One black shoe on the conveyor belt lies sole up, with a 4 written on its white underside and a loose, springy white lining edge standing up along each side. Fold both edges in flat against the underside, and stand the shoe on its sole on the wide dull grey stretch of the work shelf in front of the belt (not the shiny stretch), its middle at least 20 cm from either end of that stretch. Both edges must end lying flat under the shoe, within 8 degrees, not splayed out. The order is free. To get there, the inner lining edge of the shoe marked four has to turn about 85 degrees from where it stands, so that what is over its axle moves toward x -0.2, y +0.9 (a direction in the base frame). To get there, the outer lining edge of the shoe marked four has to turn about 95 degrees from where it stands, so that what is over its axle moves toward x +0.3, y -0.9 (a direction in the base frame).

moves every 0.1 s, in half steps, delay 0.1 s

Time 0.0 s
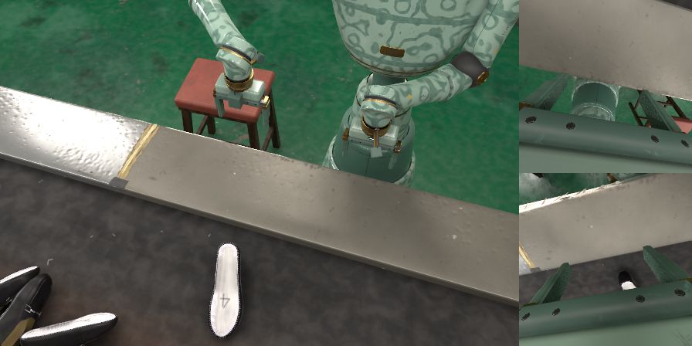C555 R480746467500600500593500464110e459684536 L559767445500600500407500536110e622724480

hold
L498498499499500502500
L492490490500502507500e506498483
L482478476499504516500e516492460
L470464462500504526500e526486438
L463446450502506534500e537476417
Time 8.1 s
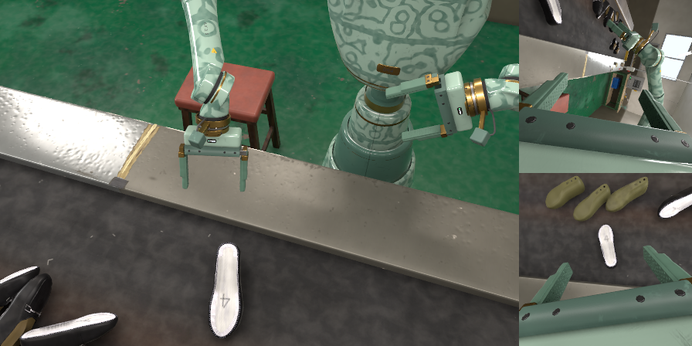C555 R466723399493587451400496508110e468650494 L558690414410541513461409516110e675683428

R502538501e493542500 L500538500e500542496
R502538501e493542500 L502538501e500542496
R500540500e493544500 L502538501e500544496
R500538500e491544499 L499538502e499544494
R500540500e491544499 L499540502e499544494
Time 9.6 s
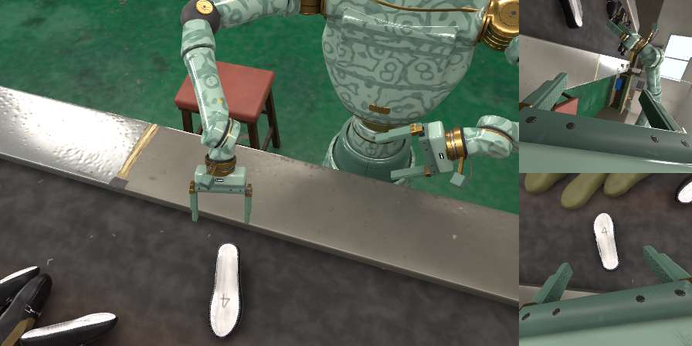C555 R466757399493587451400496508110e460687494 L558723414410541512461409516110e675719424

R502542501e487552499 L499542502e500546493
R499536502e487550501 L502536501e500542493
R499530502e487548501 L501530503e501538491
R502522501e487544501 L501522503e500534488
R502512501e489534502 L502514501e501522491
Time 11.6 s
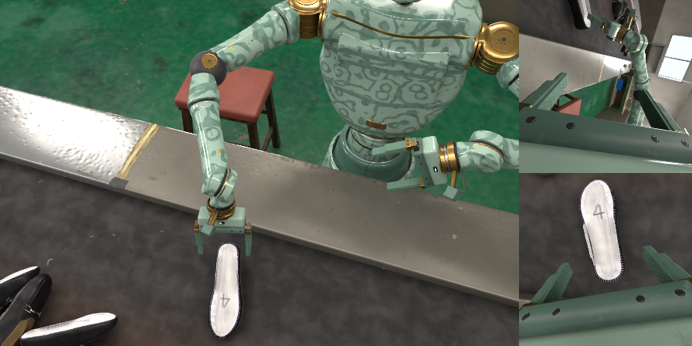C555 R465792395497593464400500509110e461717484 L558735414410541513461409516110e676734420

hold
hold
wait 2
R498498499
hold
hold
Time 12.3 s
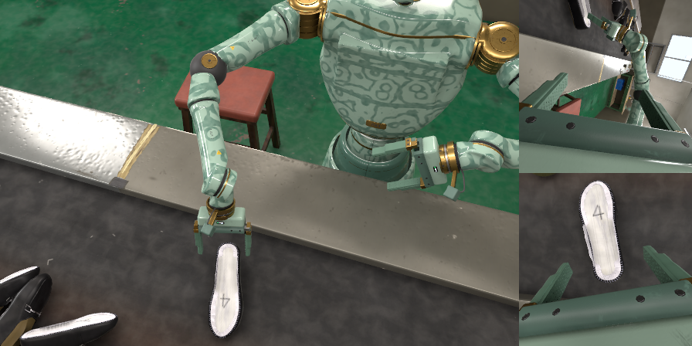C555 R465791395497593463400500509110e461717484 L558735414410541513461409516110e676734420

hold
R501532484
R502566468
R503574462502500501500
R501564465
R500550474
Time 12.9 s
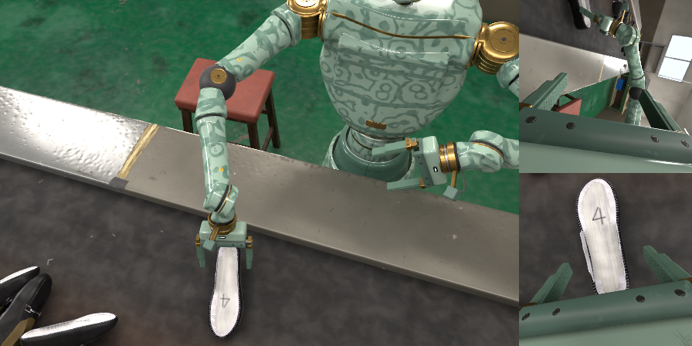C555 R465802389497593464400500509110e467725477 L558735414410541513461409516110e676734420

R499540480
R498530484
R501520491
R499508497
hold
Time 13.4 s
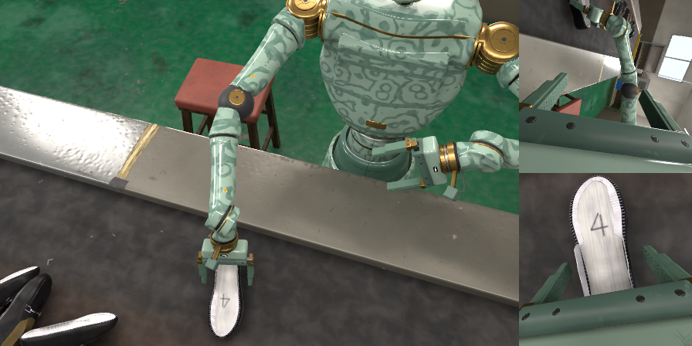C555 R465813384497593464400500509110e477734470 L558735414410541513461409516110e676734420

hold
hold
R500498500500500500460
R500498500500500500460
R502500501500500500460
R501500503500500500460
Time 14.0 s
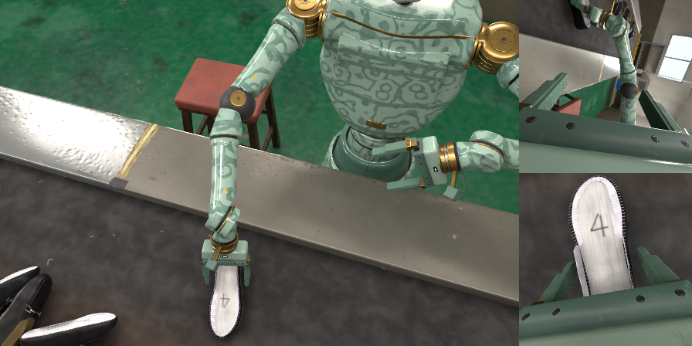C555 R464813384496593464400500509077e477735470 L558735414410541513461409516110e676734420

R501500503500500500490
R501500503500500500490
R501490503499502497490 L497506501
R501472503498502492500 L488518500501500503500
R500452500495504485500 L479530499501500506500
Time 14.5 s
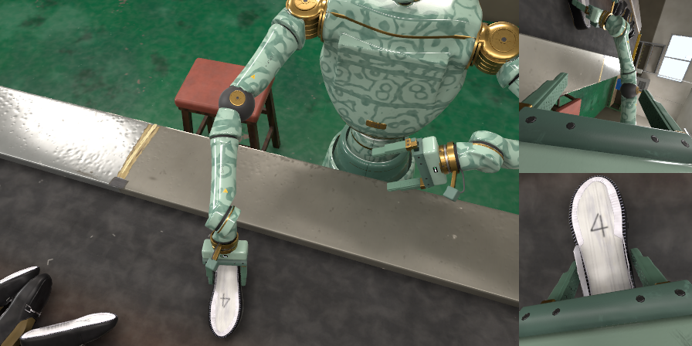C555 R465813384497593464400500509075e477734470 L557735414410541513461409516110e675734420

R502446504491508477500 L472540499503498507500
R502444508490510472500 L469546497503498507500
R502446511489512469500 L466548497503500507500
R505452510488512466500 L464548496503498507500
R507458512488510464500 L466546497503498507500
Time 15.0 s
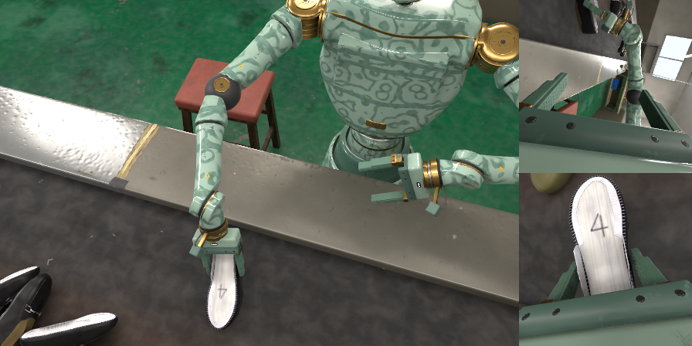C555 R465800386514589458404523516075e468730478 L549747413407535513467407514110e670743421

R509462515488510464500 L466546497502498508500
R510462518488510466500 L466546497503498509500
R511466519488508466500 L464544496505498508500
R514468519488508464500 L463544498503498507500
R517472521488508464500 L463544498503498509500
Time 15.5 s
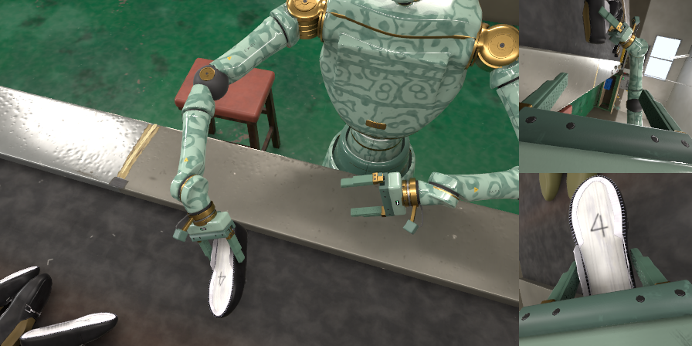C555 R467791390538576447419554520075e460732488 L539760412405528513473404510110e661755423

R518472524488508464500 L463542498503498509500
R520474525488508464500 L461540498503498509500
R521478526488506464500 L459540497503498509500
R523482527490506465500 L459540497505498510500
R526482529490506465500 L458538499506498513500
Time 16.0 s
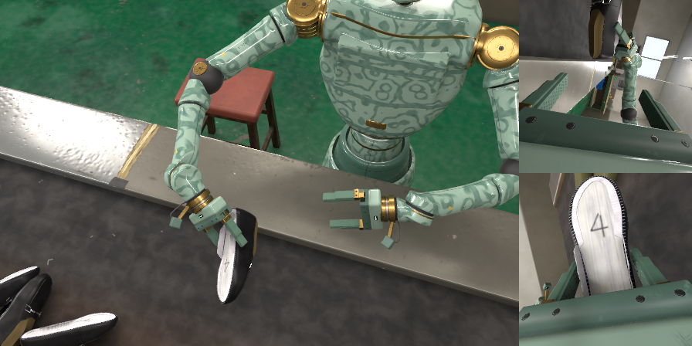C555 R472785396556553436444581518075e456739500 L528771410403519513482402506110e650766429

R527484532488504464500 L455534499506498513500
R529488533488504464500 L452530500506498513500
R530490534488504464500 L450526501505498515500
R533490533488502464500 L447520501508496517500
R530492531489502469500 L453512503507496514500
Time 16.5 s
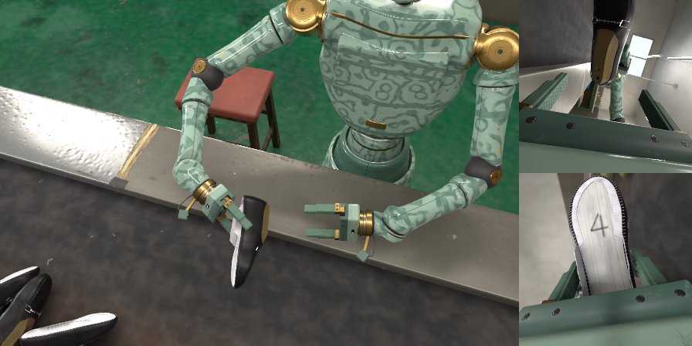C555 R479782404566525429475596511075e456748511 L515781410401505513495400501110e633777439

R524496525492502476500 L465504503504498512500
R518496516494500484500 L479498503503498509500
R509496508495500492500 L492498502
hold
hold
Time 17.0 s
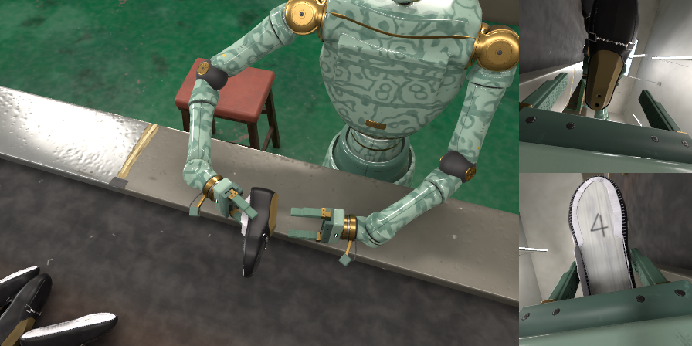C555 R485781410568508427494600504075e458754517 L506782410401494511505400496110e621779445

hold
R502496501
hold
L503496502
hold
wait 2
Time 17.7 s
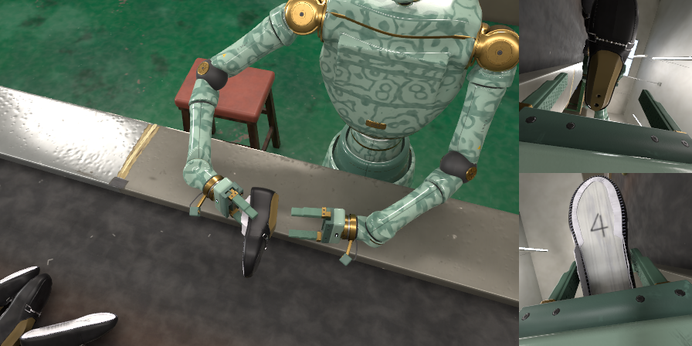C555 R485781410568508427494600505075e458754517 L507782410401494511505400496110e621779445

L471500500
L441500500
L435498501
L444500502
L460498500
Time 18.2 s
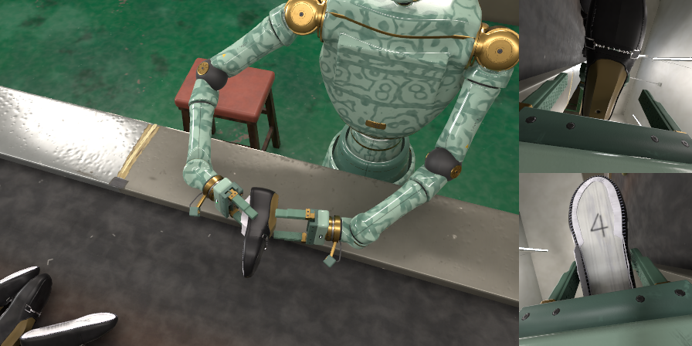C555 R485781410568508427494600505075e458754517 L495782410401494512506400496110e611775445

L473498501
L484498502
L492498502
L497498501
hold
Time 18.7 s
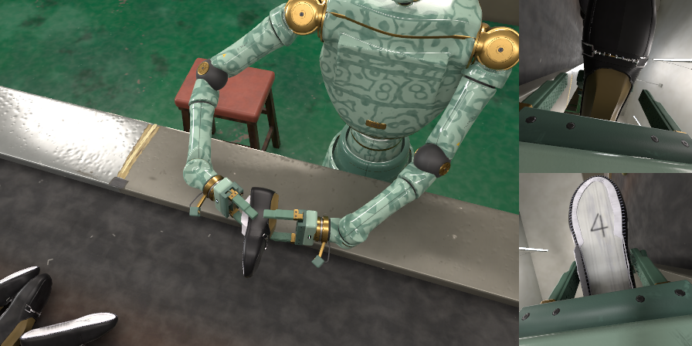C555 R485781410568508427494600505075e458754517 L489782410401494511505400496110e602771445

hold
L502498501500500500460
L502498501500500500460
L502498501500500500460
L502498501500500500490
L501498503500500500490
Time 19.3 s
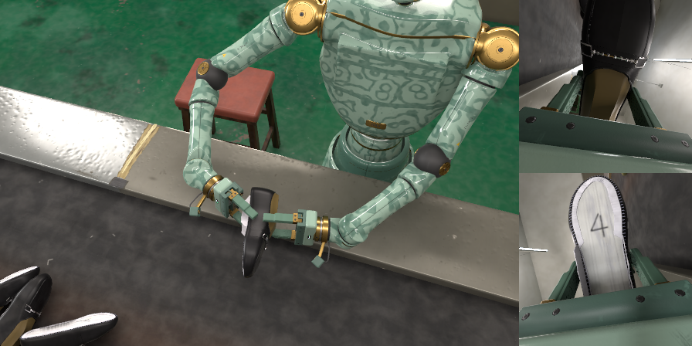C555 R485782410568508427494600505075e458754517 L489782410401494511505400496072e602771445

L501498503498500499490
hold
L502500501
hold
hold
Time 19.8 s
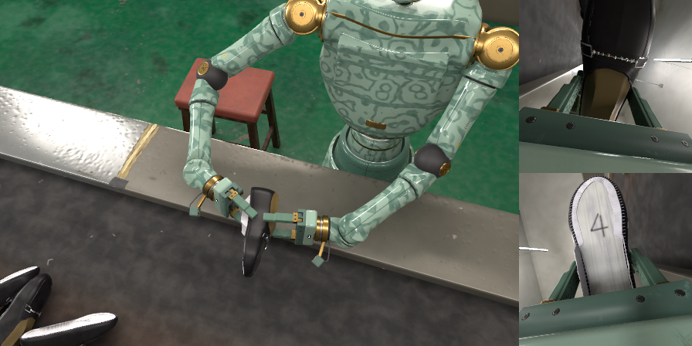C555 R485781410568507427494600504075e458754517 L489782410401495511505400496072e602771445

hold
R502496501500500500535
hold
hold
hold
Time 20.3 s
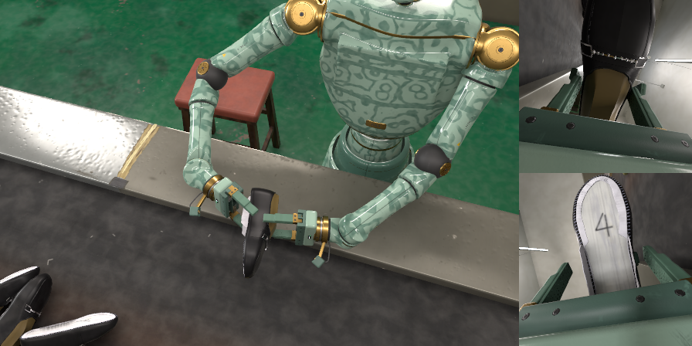C555 R485781409568507427494600504110e458754517 L489783410401496511504400496072e603771445

R489498517 L502494501501502503500
R469494544 L504494500500506500500
R457486567 L506492502499512494500
R458480580e476460563 L511492502498518489500
R469476580 L517494504495522485500
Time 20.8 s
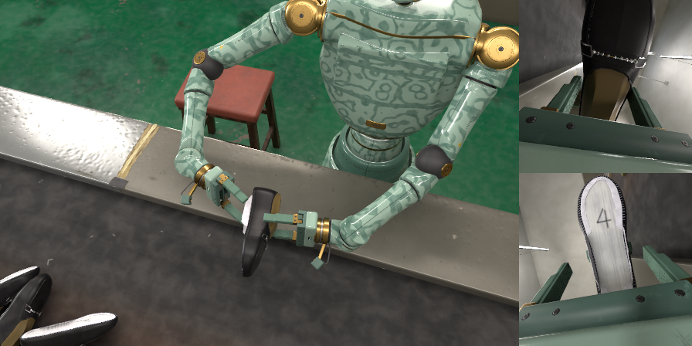C555 R477779420568508427494600505110e455750525 L490782410402500518500400496072e602769443

R483472575 L523494505494526484500
R492474564 L528492509492530483500
R497478548 L528492511492530483500
R502486530 L529490514491530485500
R503494514 L532492516491530485500
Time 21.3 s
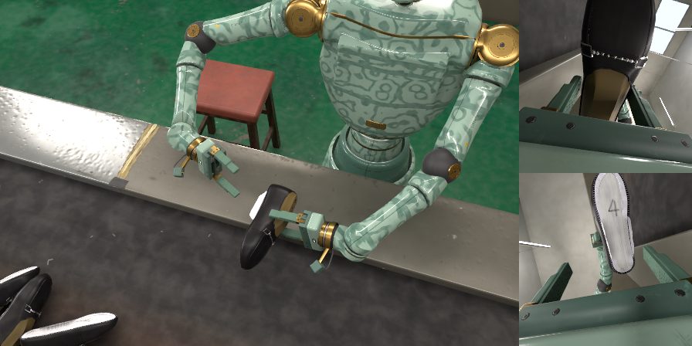C555 R474773437568508427494600505110e451739540 L497782412412519543482402505072e603760433

R502498504 L534492517489530484500
L535492520488530485500
L535492523487530487500
L537494524487530487500
L538492527485532486500
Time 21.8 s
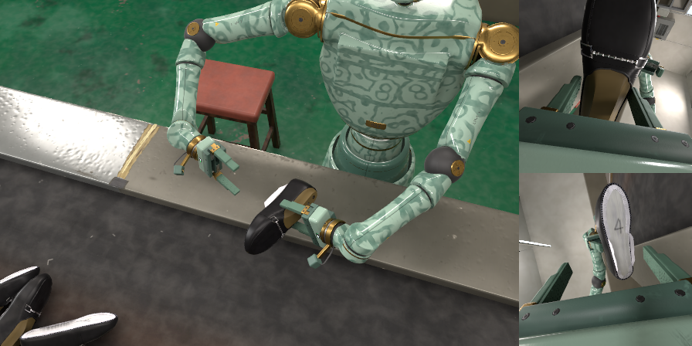C555 R474773438568508427494600505110e451738541 L506781418431538562471407524072e601752428

L538494527484532487500
L538494527485530490500e500480488
L536496528485530490500e502482489
L536498528482530491500e501486491
L535498527482530491500e502488494
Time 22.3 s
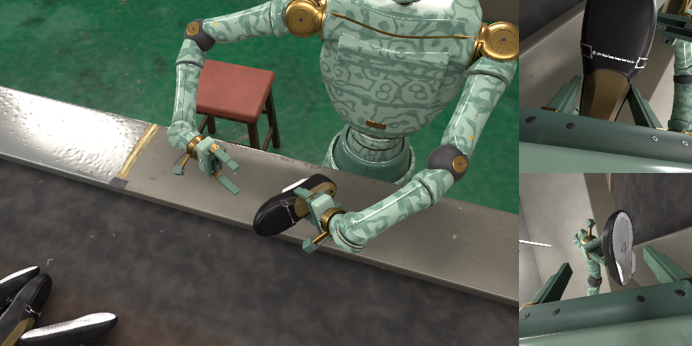C555 R474773437568508427494600505110e451738541 L516781425457556571469417547072e601746425

L536500526483532494500e502490494
L535502527483532494500e503494495
L533502526482530495500e503494495
L531504525481530497500e505494496
L530506524482532498500e502494497
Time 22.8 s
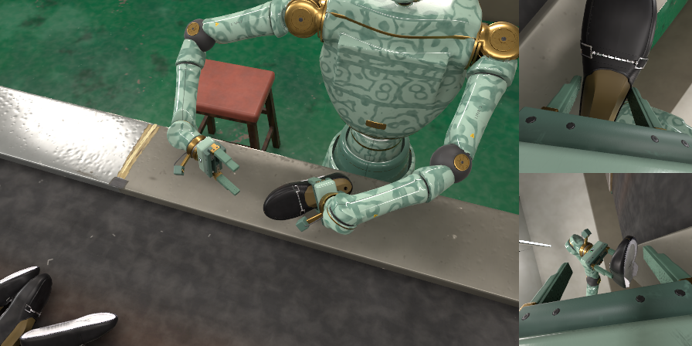C555 R474773437568508427494600505110e451738541 L525782431483571568480430569072e602744423

L528510523482532498500
L525512521481530500500
L523514520480530501500
L521516516480530501500
L516518513480530501500
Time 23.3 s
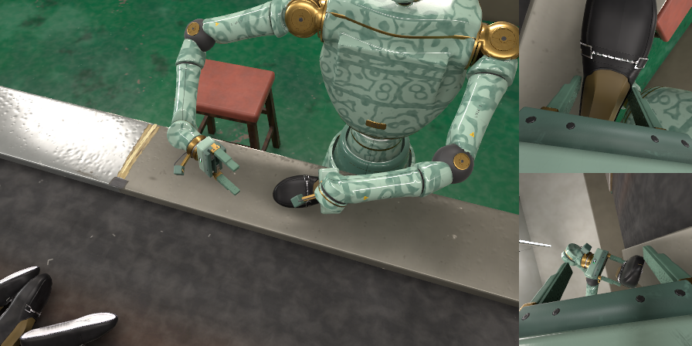C555 R474773438568508427494600505110e451738541 L532787437502584554502446584072e602743422

L512520510482530502500
L511524509481530504500
L508524505482528505500
L503524502485524505500
L500516500490516505500
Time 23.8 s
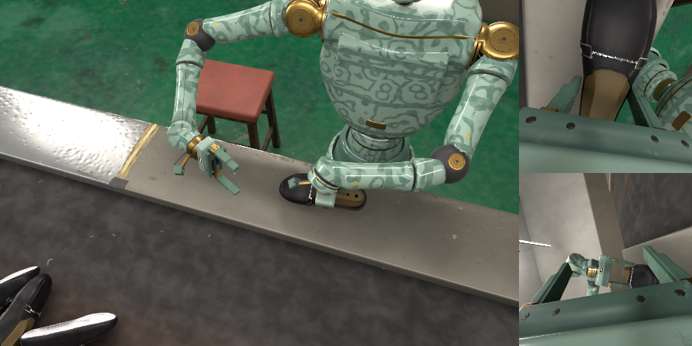C555 R474773438568508427494600505110e451738541 L535794439512593536528462588072e601745424

hold
hold
L502496501
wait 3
R501498503
hold
hold
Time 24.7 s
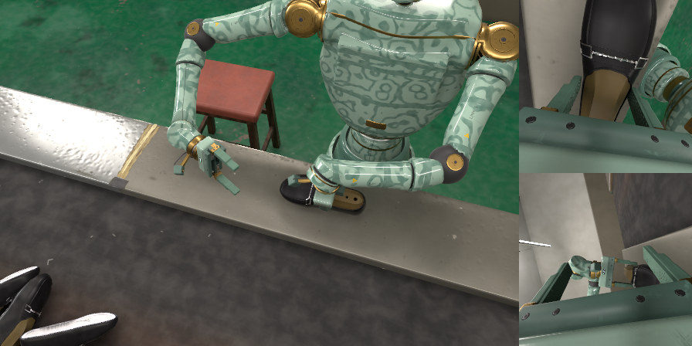C555 R474773438568508427494600505110e451737541 L535796439512594532533466588072e601747425

hold
L498508489
L493520478
L490522475
L490516475
L492512476
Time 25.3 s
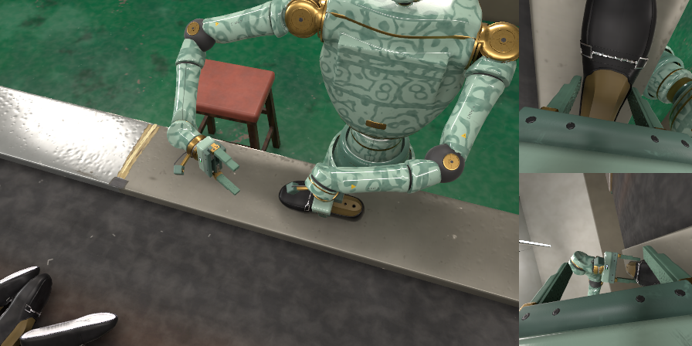C555 R474773438568508427494600505110e451737541 L534800435512594532533465588072e599748427

L492512476
L493510481497500501500
L496508488494500501500
L503510499485500505500
L508512513478500507500
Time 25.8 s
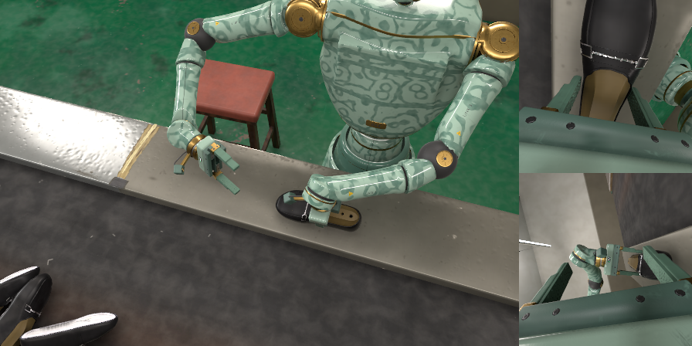C555 R474773438568508427494600504110e451737541 L532803430511594531533467588072e596748429

L512512522477502509500
L515510531481502507500
L518512535482500505500
L516516534478500507500
L514512530482500505500
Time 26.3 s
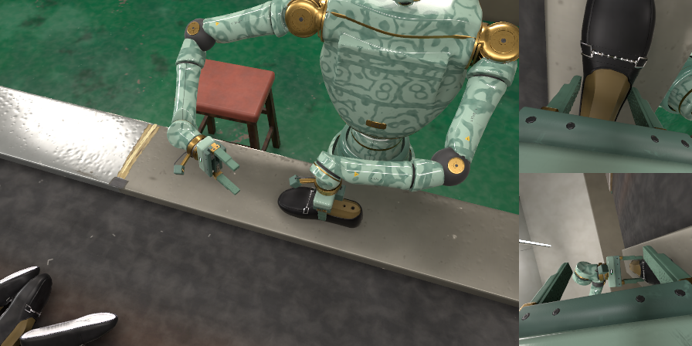C555 R474773438568508427494600504110e451737541 L534804436503599511535489593072e604752426

L514512530492500502508
L509514523497500501500e505518510
L507516514
L506522509
L505524508
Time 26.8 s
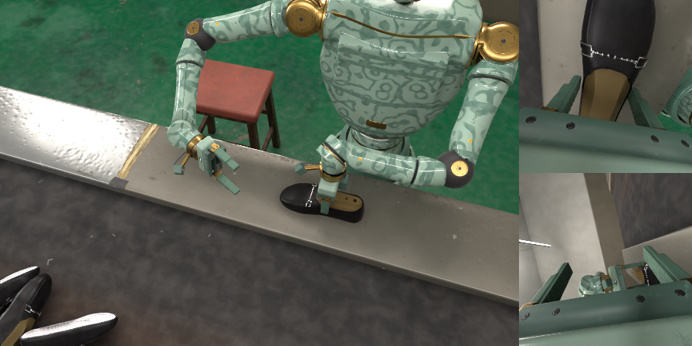C555 R474773438568508427494600504110e451737541 L536806440498600499535501594073e608755426

L505524508
hold
hold
hold
L504520505502500497536
hold
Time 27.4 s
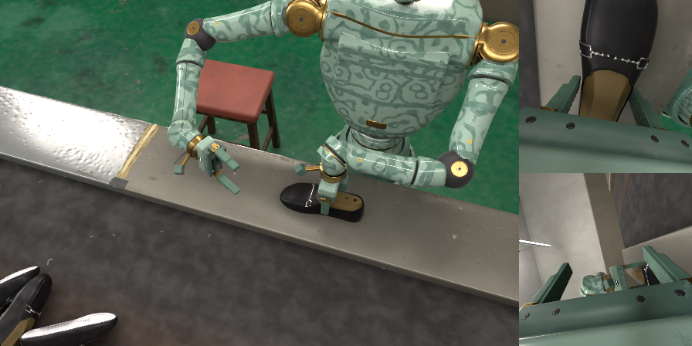C555 R474773438568508427494600504110e451737541 L536807441498600499535501594074e608756427

hold
hold
L502478501
L502442501
L500414500
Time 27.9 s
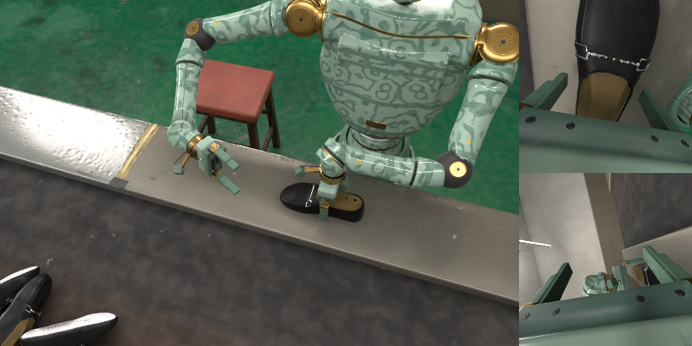C555 R474773438568508427494600504110e451737541 L536808441500600500535500594110e607756427

L500400500
L501406503
L501424503
L500450500
L500478500
